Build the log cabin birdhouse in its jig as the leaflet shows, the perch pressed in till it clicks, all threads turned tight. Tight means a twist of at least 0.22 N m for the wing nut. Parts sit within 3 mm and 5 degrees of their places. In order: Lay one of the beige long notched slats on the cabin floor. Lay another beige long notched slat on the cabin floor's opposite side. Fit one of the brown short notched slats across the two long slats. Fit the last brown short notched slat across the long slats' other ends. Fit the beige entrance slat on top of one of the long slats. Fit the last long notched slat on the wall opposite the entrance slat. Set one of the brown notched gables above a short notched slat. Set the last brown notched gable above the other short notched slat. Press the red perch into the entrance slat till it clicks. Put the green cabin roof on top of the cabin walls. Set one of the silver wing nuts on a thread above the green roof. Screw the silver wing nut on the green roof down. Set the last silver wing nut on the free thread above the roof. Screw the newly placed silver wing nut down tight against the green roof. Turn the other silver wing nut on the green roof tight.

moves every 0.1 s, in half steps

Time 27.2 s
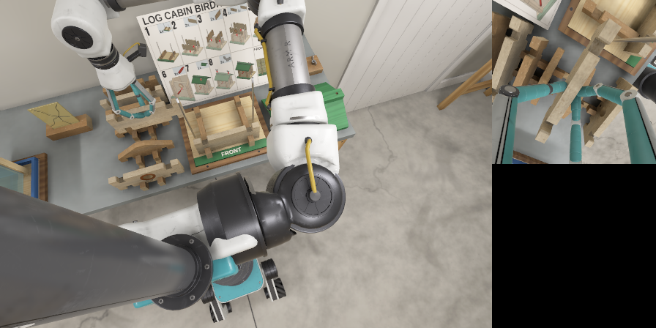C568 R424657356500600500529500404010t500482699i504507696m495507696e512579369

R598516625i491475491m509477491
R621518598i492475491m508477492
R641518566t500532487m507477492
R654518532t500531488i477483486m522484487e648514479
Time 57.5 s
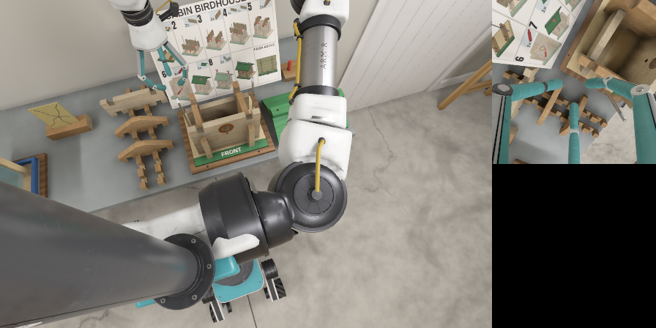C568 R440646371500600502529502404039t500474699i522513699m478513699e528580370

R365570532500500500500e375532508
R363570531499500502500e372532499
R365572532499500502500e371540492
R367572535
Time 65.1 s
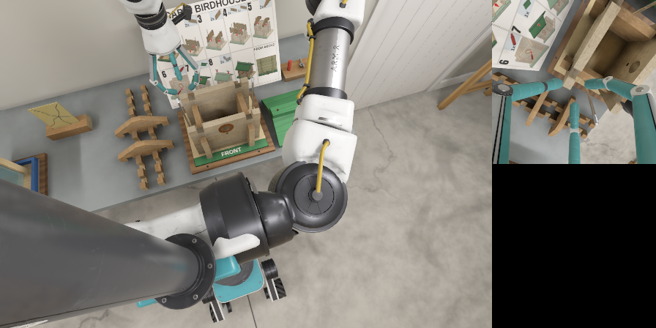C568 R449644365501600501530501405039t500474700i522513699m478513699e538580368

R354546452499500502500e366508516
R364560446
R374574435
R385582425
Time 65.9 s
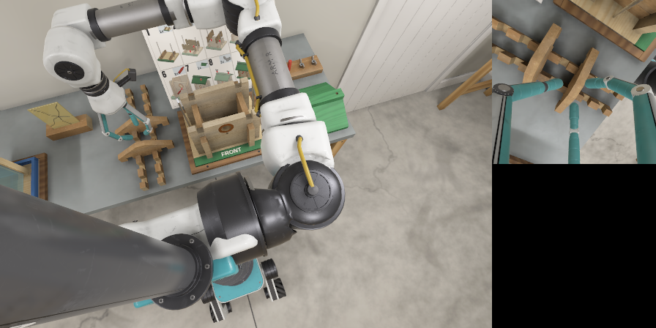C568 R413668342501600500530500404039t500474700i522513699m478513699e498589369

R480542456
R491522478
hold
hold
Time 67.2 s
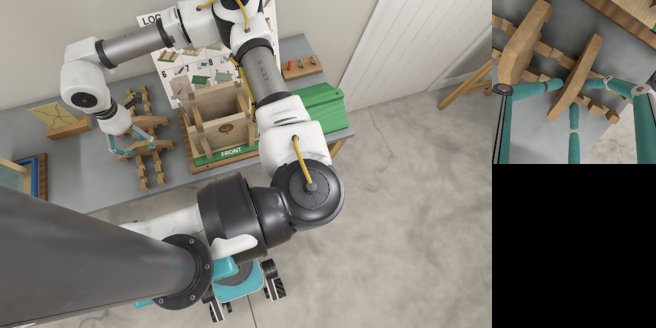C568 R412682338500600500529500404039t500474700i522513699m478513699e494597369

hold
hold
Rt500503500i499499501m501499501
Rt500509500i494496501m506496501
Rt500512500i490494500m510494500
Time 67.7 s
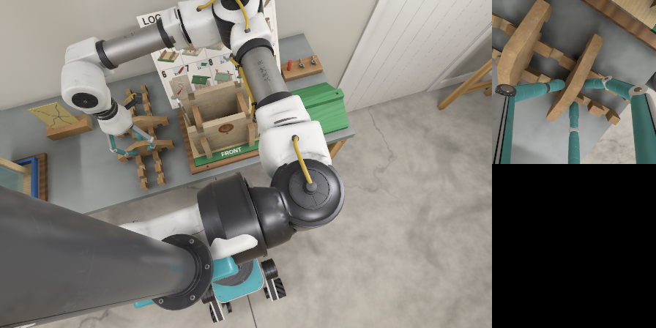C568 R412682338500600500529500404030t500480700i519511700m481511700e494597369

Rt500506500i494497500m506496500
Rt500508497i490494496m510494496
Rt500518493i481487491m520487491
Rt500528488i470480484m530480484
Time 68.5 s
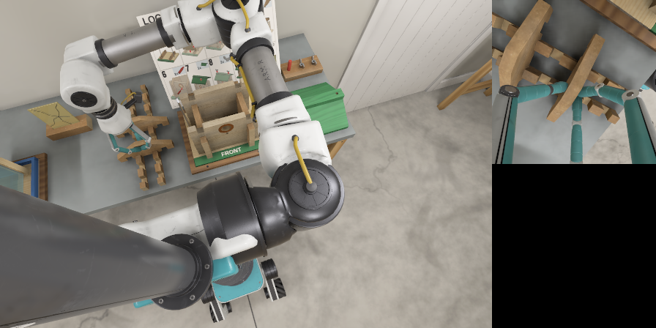C568 R412680338500600500529500404011t500483699i505508696m496508696e494597369

R511408501500512500500
R522384505500522500500t500529489i487477491m513477491
R536378509500536500500
R547382513500548500500t500530488i488477491m512477491
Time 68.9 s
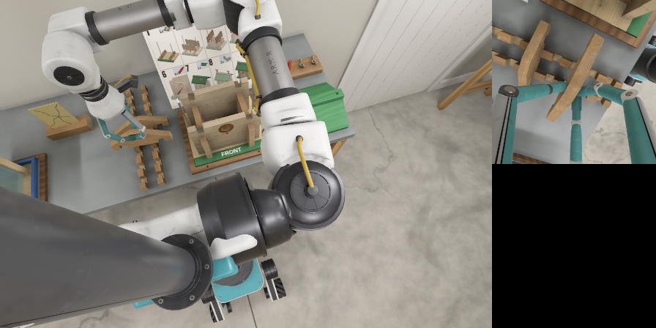C568 R416663340500600500515500401010t500482699i505507696m496507696e498588369

R556388518500556500500i489477491m511476491e564434499
R559392517500558500500e567436496
R561394518501560498500i490477492m509476492e569434493
R561396518499562497500
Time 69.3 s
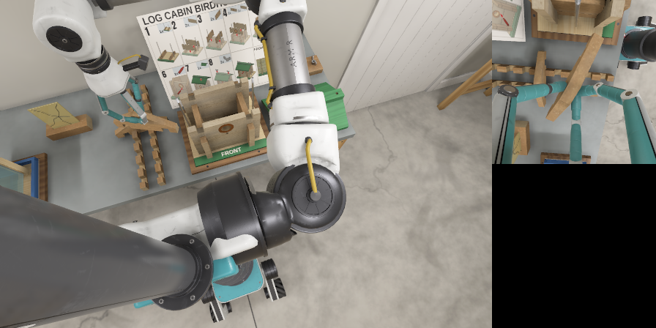C568 R425645343499600500482500402010t500482699i505506696m496506696e509577369

R562400519499564497500i492476492m507476492
R564404520500564500500
R566410520500566500500t500532487i493476492m506476492
R566412520500566500500
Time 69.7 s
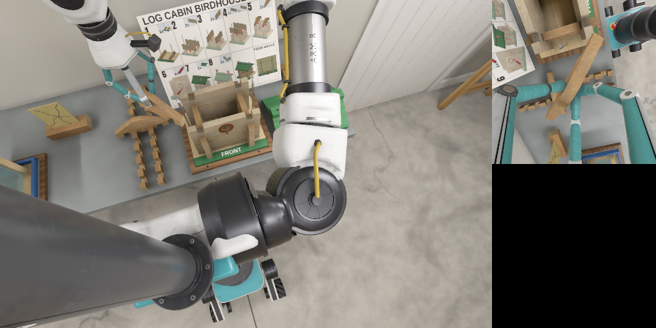C568 R435632346499600500452500412010t500481699i505505696m495505697e521568366

R566414520501568498500
R568420521499570497500
R570432520499572497500
R570448520500570500500e578466470
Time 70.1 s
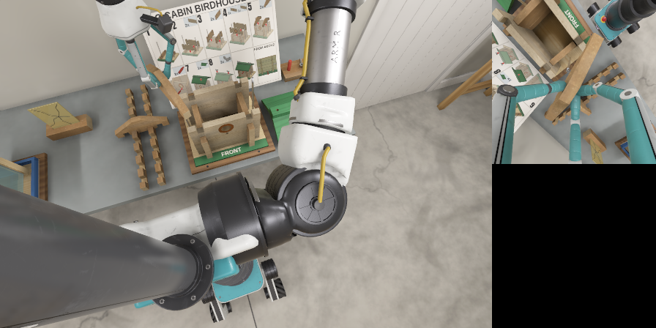C568 R448618350500600500419500442010t500481699i505505696m495505697e533562363

R561486518500562500500e575472471
R549528514500550500500t500533487i494477493e564492481
R534580508501536498500e547518497
R521612507501524498500
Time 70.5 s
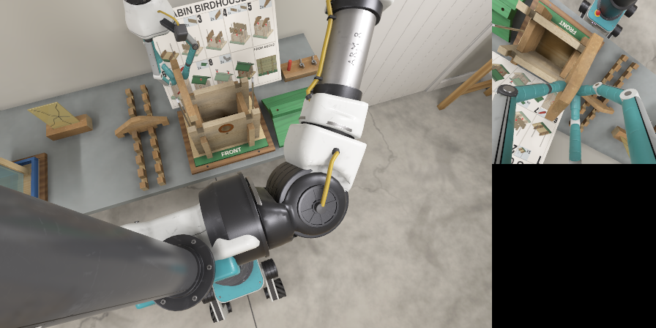C568 R456624353500600501406500467010t500481699i505505696m495505697e543559359

R512614504
R507594499500508500500
R504556497
R502528496
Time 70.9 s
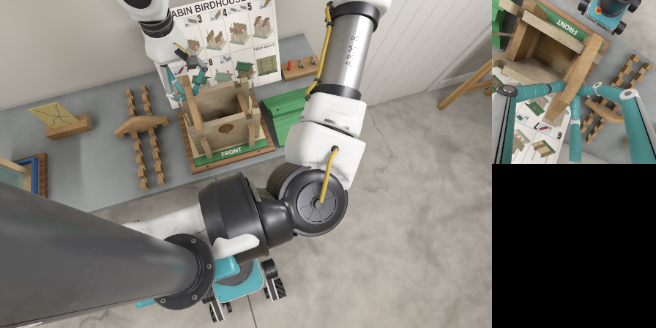C568 R457638354500600500404500471010t500481699i505505696m495505697e545566362

hold
R497500496
hold
Rt500534486m506477493
R497506496
R493524496500500496500
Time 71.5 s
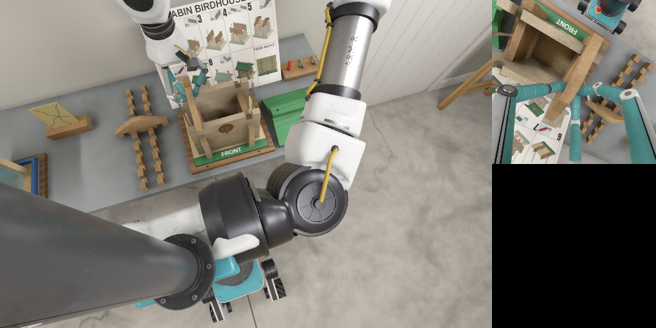C568 R457639354500600500404500471010t500481699i505505696m495505697e545566362

R491540495
R493552496
R497552496
R500548496
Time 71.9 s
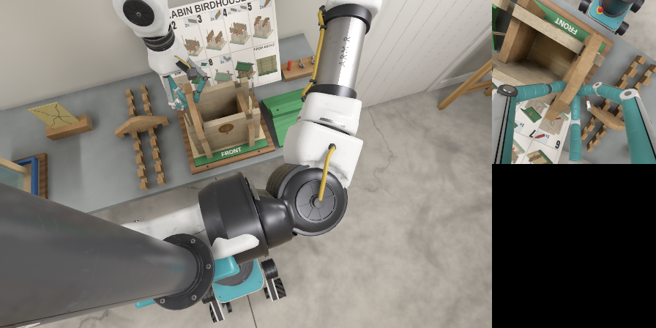C568 R457647354502600500404502471010t500481699i505505697m495505697e543569364

R499536497
hold
hold
hold
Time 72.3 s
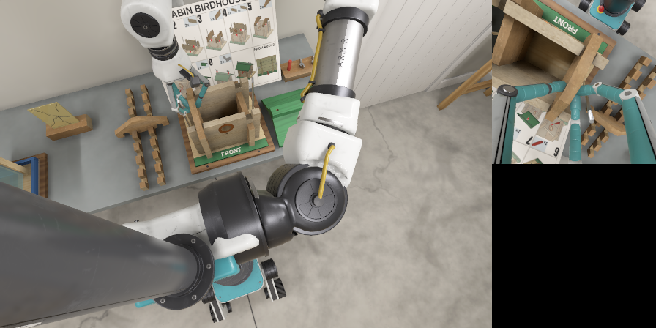C568 R457651354502600500404502471010t500481699i505505697m495505697e543571365

hold
Rt500518494i495492497m505492497
R497498496t500501500i500500501m500500501
R497496496t500499500i501500500m499500500
R497492496t500498500i502500500m498500500
R496468498500498500500t500498499i502500499m498500499
R495438497500496500500t500498500i503501500m497501500
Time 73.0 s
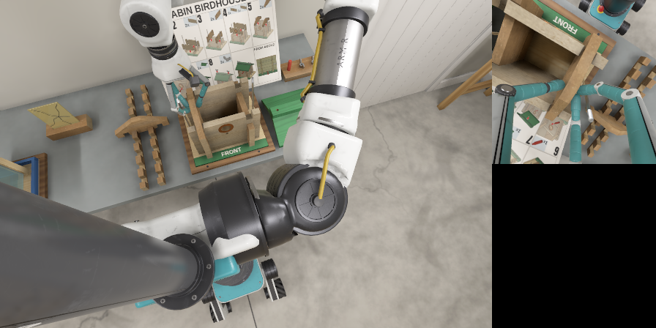C568 R456650354502600500404502471015t500477699i507507697m494507697e542571365

R489398499502490501500t500492500i513506501m487506501e500456482
R481378497500484500500i513506502m486506502
R469394500500474500500t500496500i511505502
R454434501500462500500t500502500i505502501m494502501
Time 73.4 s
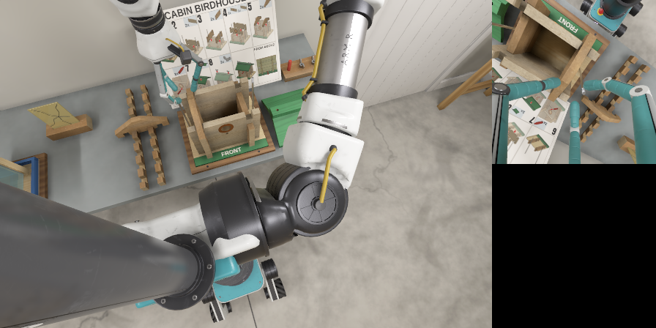C568 R454633354501600501407502464039t500470699i520513699m480513699e541564362

R438488506500448500500t500504500
R424528508500436500500i502500501
R417558509500428500500
R412572509500426500500
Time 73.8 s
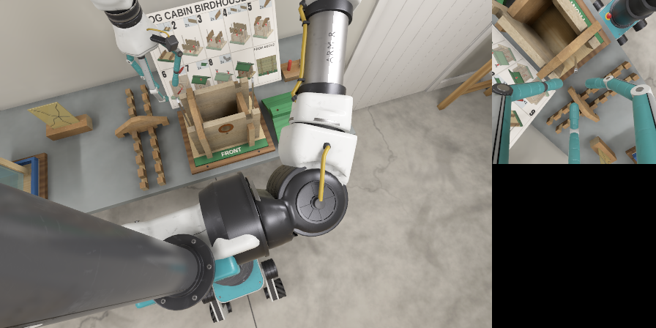C568 R443635356501600501424501435040t500474699i523513700m478513699e530566365

R412576509501426503500
R412578509501426503500
R413578507501424503500
R413578507501424503500
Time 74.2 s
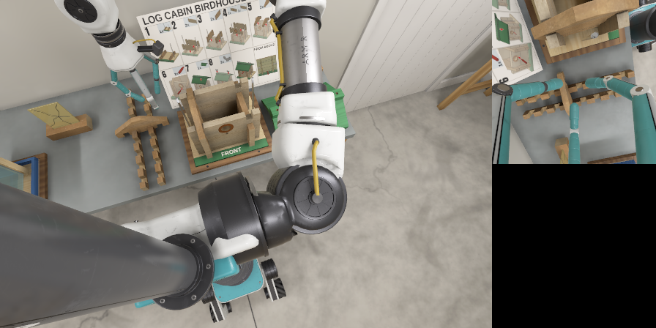C568 R429648358501600501457501410040t500474699i523513700m478513699e516574368

R413578507499424502500
R412578509499424502500
R414578510499426502500e422552498
R417578509501428503500
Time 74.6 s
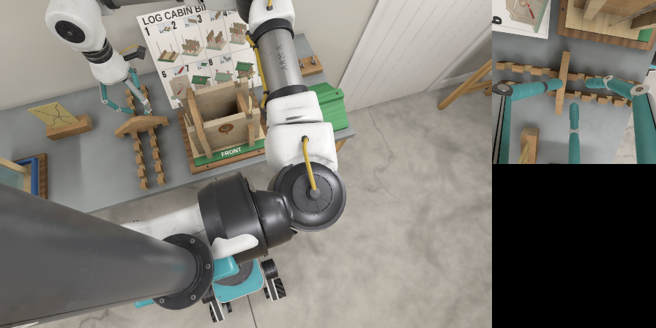C568 R415661359500600499499499400040t500474699i523513700m478513699e503583369

R431570507502440501500
R449560503502454501500
R468538501502472501500
R485520499
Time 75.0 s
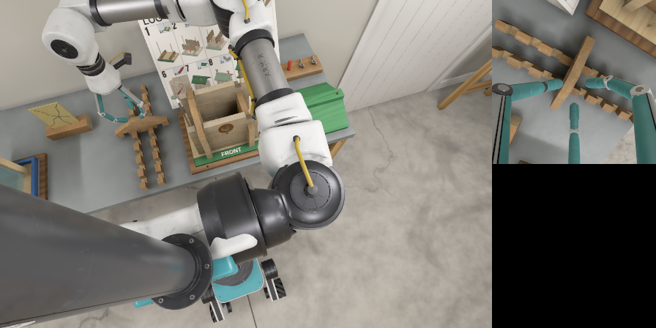C568 R405671361500600499527499404040t500474699i523513700m478513699e493590368

hold
hold
hold
R500518496
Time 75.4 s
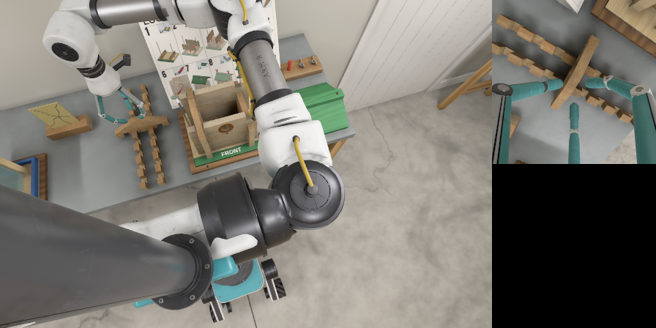C568 R405672361500600500529500404040t500474699i523513700m478513699e493590368

R500538496500502500500
R500554496
R499554497
R497538496
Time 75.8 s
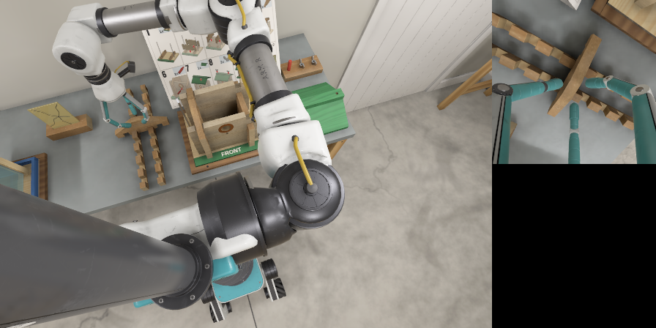C568 R405679361500600500529500404040t500474699i523513700m478513699e493594368

hold
R500506496502500501500
hold
hold
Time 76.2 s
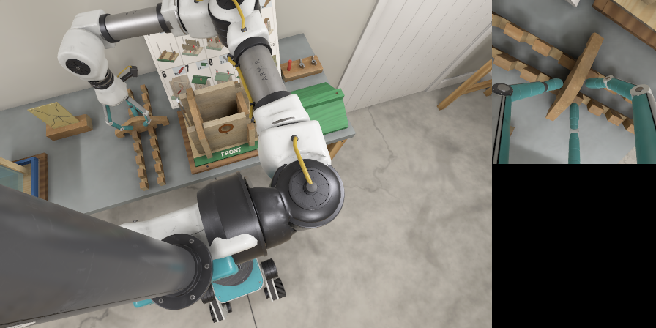C568 R405682360500600500529500404040t500474699i523513700m478513699e492595368

hold
Rt500505501i494497500m504497501
Rt500510501i490494500m508495501
Rt500512500i489493499m510494500
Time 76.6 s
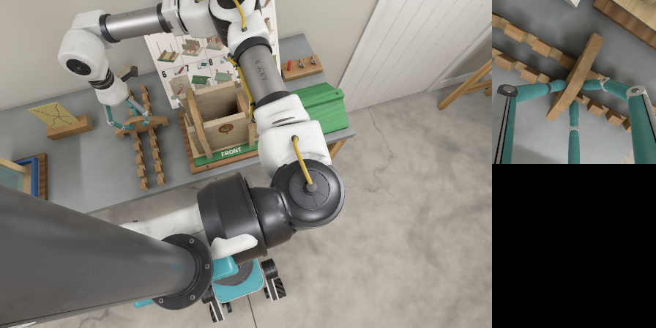C568 R405682361499600500529500404026t500481700i516510700m483510700e493595368

Rt500504499i495497499m504497499
Rt500512495i487491494m513492494
Rt500522491i476484488m523485489
Rt500528488i471480484m529481485
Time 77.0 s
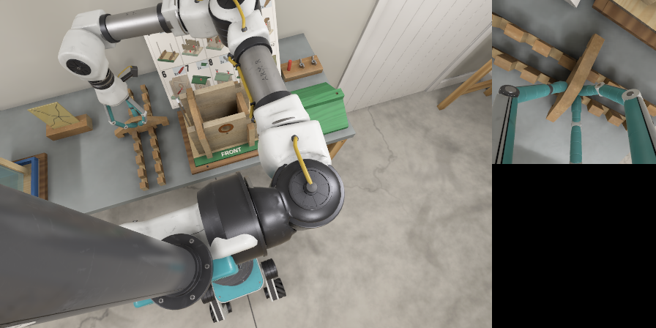C568 R405682361499600500529500404011t500483699i505508696m495508696e493595368

Rt500529488i480480488m519481489
R499484497t500531488i482479489m516480490
R499456497t500528489i483478489m515479490
R505418498500496500500i483477489m515478490
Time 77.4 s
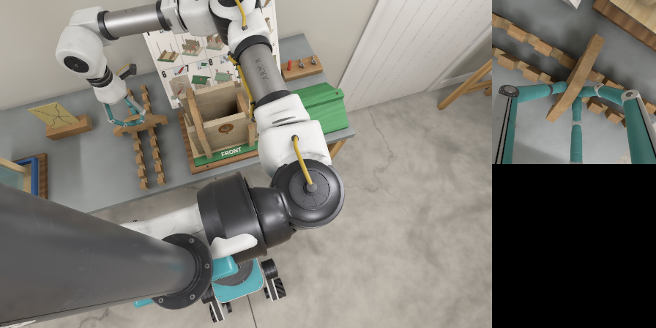C568 R405679361499600500529501404011t500483699i504508696m495508696e493594368

R521382499500490500500i484476489
R541362499500478500500i477481487m523482487
R567358501500466500500
R583362500498458499500
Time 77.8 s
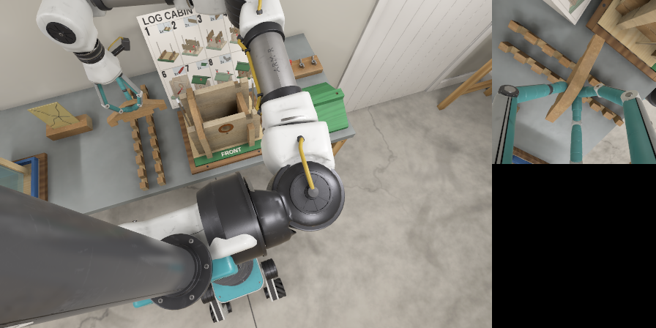C568 R412657361499600500541501409010t500483698i504508696m496508696e500584369

R593364503498452499500
R599370504499450497500
R605374502501446498500
R614384502501442498500
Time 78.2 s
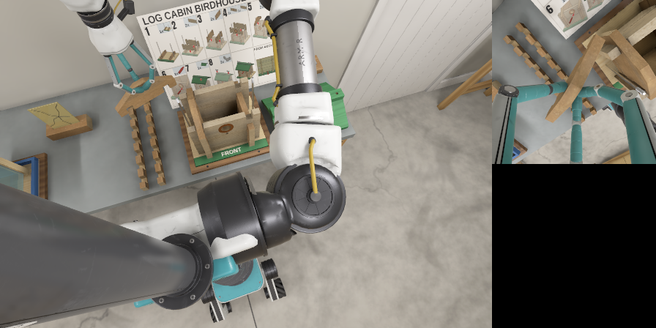C568 R428637362499600500565501424010t500483698i504508696m496508696e515575369

R623392502501438498500e612468488
R627404502499436497500e614476484
R626416504499434497500e616472476
R626444504499434497500e618480471
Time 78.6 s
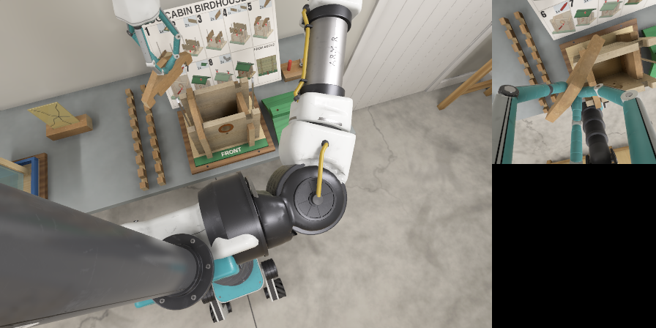C568 R449621363499600500588501452010t500483698i504508696m496508696e534570366

R626480504499434497500e625504472
R631520502499432497500e628536474
R635548504501430498500e635560470
R638566503501430498500e639572461
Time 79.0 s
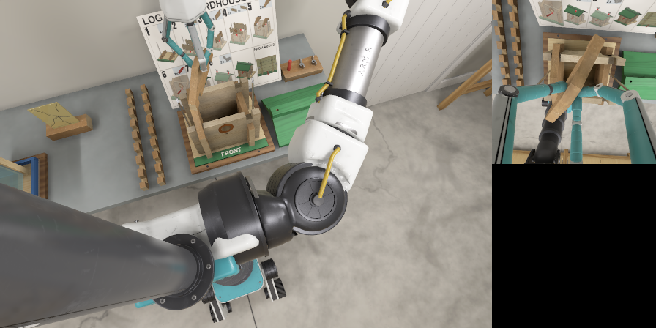C568 R471625364499600500599501489010t500483698i504508696m496508696e554573362

R638574503500430500500e639572448
R625570501498436499500e626566443
R600564502499446497500e601556448
R567546501501464498500
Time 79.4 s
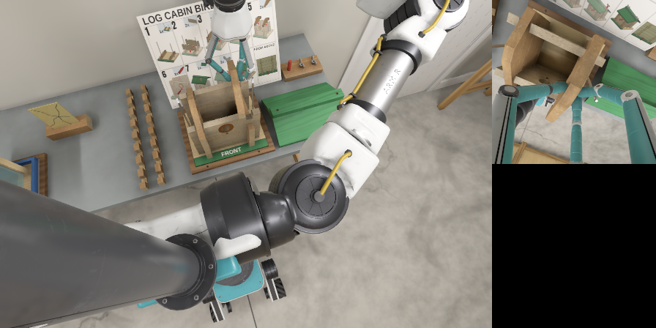C568 R491636365499600500597501523010t500483698i504508696m496508696e575584353

R533526497501480498500
R511510497i478480487m522481488
hold
R499498497
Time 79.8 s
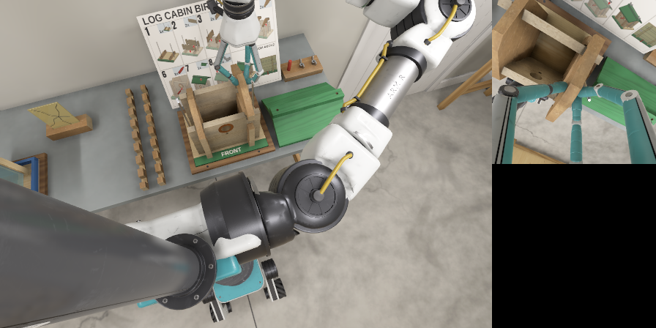C568 R494639365500600500596500529010t500483698i504508696m496508696e579587351

hold
R499500497
R499514502497500501500
R498532504495500502500
R500548504
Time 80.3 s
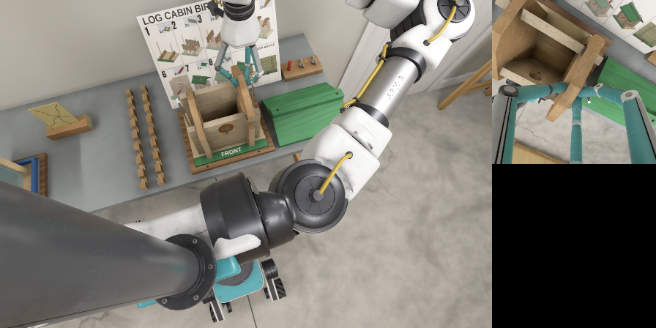C568 R494641365500600499596501529010t500483698i504508696m496508696e579588351

R500556500
R499552497
R497544496
R499528497502500501500
